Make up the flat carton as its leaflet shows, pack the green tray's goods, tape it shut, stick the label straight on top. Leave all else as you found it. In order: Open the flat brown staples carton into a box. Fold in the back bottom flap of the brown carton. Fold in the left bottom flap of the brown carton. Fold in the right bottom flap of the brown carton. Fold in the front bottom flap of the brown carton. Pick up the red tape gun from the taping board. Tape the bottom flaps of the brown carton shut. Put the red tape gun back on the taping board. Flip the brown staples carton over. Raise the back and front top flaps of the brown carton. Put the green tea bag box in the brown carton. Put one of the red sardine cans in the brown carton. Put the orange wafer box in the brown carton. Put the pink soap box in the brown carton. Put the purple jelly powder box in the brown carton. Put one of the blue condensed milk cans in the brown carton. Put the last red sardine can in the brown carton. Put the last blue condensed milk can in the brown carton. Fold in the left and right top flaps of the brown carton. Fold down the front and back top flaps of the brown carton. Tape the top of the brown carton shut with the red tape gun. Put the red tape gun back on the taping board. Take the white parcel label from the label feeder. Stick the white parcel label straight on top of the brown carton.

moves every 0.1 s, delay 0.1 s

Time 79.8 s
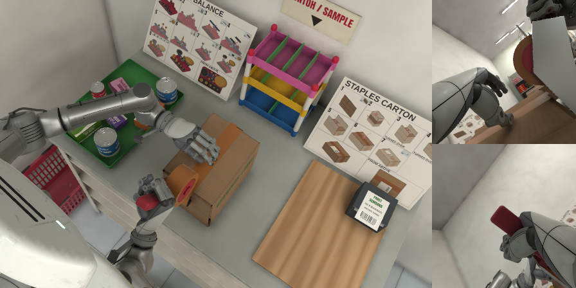C559 R468701352467463587587453514000t523562612i521539576m506537575r490533571e519739240 L505737381565562455450579536047t514480634i525417635m506416635r489416631e384709381

R486496473507499494500t501505496m501511492r501511485
R487497475506500495500t501504497
R492498484t501505496 Lt497522499
R496499493 Lt497520499
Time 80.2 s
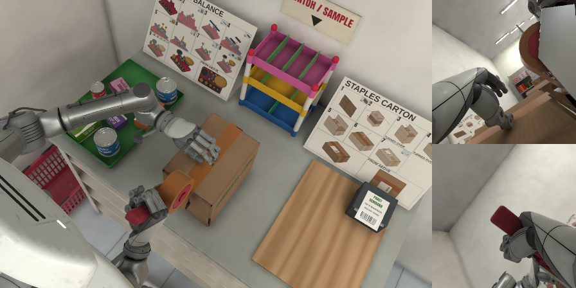C559 R463699342465460584585448511000t523562611i521539576m506537575r490533572e518739236 L505737380565562455450578536049t513481633i525417635m506416635r489416631e384709381

Rt501504498 Lt497518499
Rt501504497 Lt497516499
Rt501504498m502511492 Lt498515499
Rt501505496 Lt498514499
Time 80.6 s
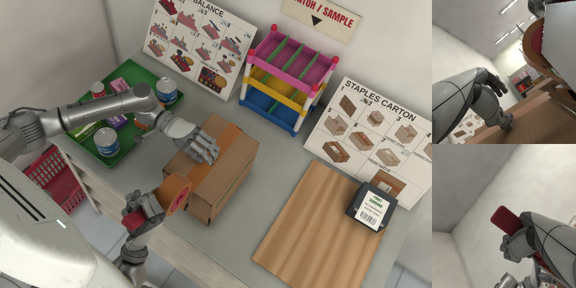C559 R462699341464459584585448510000t523562612i521539576m506537575r490533572e518739236 L504738381564562455449578536047t514480632i525417635m506416635r489416631e384709381

Rt501505497 Lt498514500
Rt501505496
Rt501505497
Rt501505496
Rt501505497
Rt501505496
Rt501505497
Rt501505496
Rt501504497
Rt501505496
Rt501504498
hold
hold
Rt501505496
Rt501505497
Rt501505496
Rt501505497
Rt501505496
Rt501505497
Rt501505496
Rt501505497
Rt501505496
Rt501505497r501510484
Rt501505496
Rt501505497
Rt501505496
Rt501505497
Rt501505496
Rt501504497
Rt501505496
Rt501505497
Rt501505496i503511482
Rt501504498
Rt501505496
Rt501505497
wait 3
Rt501504497
Rt501505496i502512482
Rt501504497
Rt501505496
Rt501505497
Rt501505496
Rt501504498
Rt501505496r502510484
Rt501504497
hold
hold
Rt501505496
Rt501505497
Rt501505496
Rt501505498
Rt501505496
Rt501504497
hold
hold
Rt501505496i502512482
Rt501505497
Rt501505496
hold
Rt501504497
hold
hold
Rt501505496
R501498499t501505498 Lt497519500i500495500m500495500r500495500
R507495495501500499500
R514492489t501505496e518495494 Lr500496500
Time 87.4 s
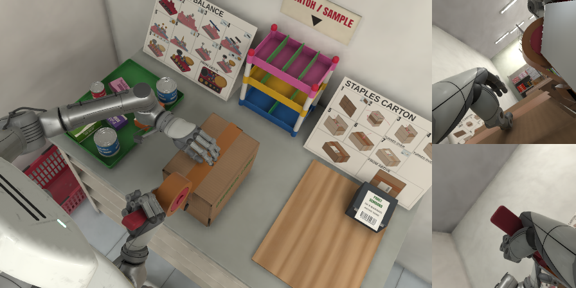C559 R462699341464459584585448510000t522562612i521539576m506537575r490533571e518739236 L505738381564562455449578536051t514481631i525414635m507413635r489413631e384709381

R527486481502502499500t501504497
R539480473504506500500
R545479469506509500500t501504496 L499500498
R545481470507511500500t501504497 L499494498
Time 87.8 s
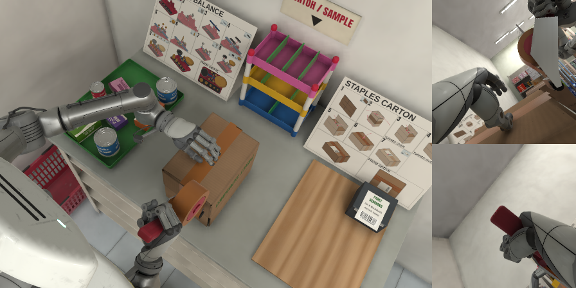C559 R477691330470455584585447502000t522562612i521539576m506537575r490533571e529734225 L504737381564562456449578536055t513483631i525412635m507411635r489411631e384709382

R543490477507510496500t501505496r501510484e527484481 L496486500e494494504
R540501484506507492500e535481488 L490479505e489489507
R537514492504502487500e542476494 L478483515500499500500t500499501e482489505
R535525498502498483500t501505498e546472499 L465492523500498500500t501491502e476491500
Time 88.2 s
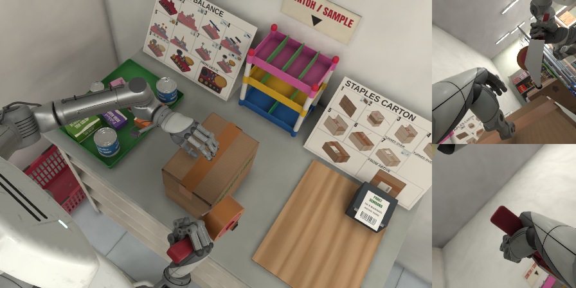C559 R493690322475452584581442491000t523562611i521539576m506537575r490533571e538728218 L502731382564562456449578536070t511498631i525412635m507411635r489411631e381706383

R534531501500494480500e549467503 L456499528500497501500t501490502e474491498
R534532503498491479500e549464506 L454502530500498501500e475490497
R534532504495489478500t501504496e547460508 L454504531500498501500e479492498
R535531504493486477500t501504497m502512493 L455505531501498501500e482492498
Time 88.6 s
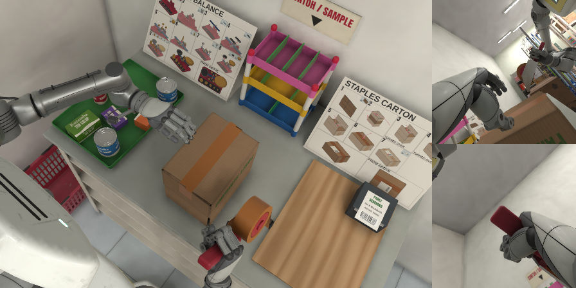C559 R507704322454464581562422500000t522562613i521539576m506537575r490533571e558714217 L484731396565563458447577534060t512488633i525412635m507411635r489411631e369702383

R535530504490484477500t501504497 L463512527501498502500e491495499
R534530504487483476500 L475522522502499503500e502499501
R534530505485483474500t501504496 L489535517503499505500e514505503
R534529505484483472500t501504497m502511492 L501545512503500506500e525510504
